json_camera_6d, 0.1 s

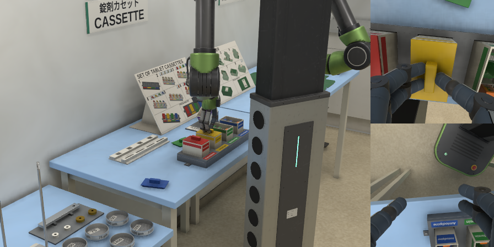R 398 -49 2167, -1 94 34, -55 28 -79, 68, tips 0 -43 145, 12 42 147, -12 42 147. L 99 21 2122, -4 95 31, 55 -23 80, 10, tips 0 11 144, 12 -16 147, -12 -16 146. Base. Camera 860, 0 -94 -35
{"right": {"position": [0.398, -0.049, 2.167], "rotation": [0.836, 0.195, -0.513, -0.548, 0.282, -0.787], "gripper": 0.068, "thumb": [0.000, -0.043, 0.145], "index": [0.012, 0.042, 0.147], "middle": [-0.012, 0.042, 0.147]}, "left": {"position": [0.099, 0.021, 2.122], "rotation": [-0.835, -0.202, 0.511, 0.548, -0.233, 0.803], "gripper": 0.010, "thumb": [0.000, 0.011, 0.144], "index": [0.012, -0.016, 0.147], "middle": [-0.012, -0.016, 0.146]}, "base": [0.000, 0.000, 0.000]}

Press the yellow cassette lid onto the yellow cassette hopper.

{"right": {"position": [0.398, -0.050, 2.168], "rotation": [0.836, 0.195, -0.512, -0.548, 0.282, -0.787], "gripper": 0.068, "thumb": [0.000, -0.043, 0.145], "index": [0.012, 0.042, 0.147], "middle": [-0.012, 0.042, 0.147]}, "left": {"position": [0.099, 0.019, 2.122], "rotation": [-0.837, -0.204, 0.507, 0.545, -0.236, 0.805], "gripper": 0.016, "thumb": [0.000, 0.015, 0.144], "index": [0.012, -0.020, 0.147], "middle": [-0.012, -0.019, 0.146]}, "base": [0.000, 0.000, 0.000]}
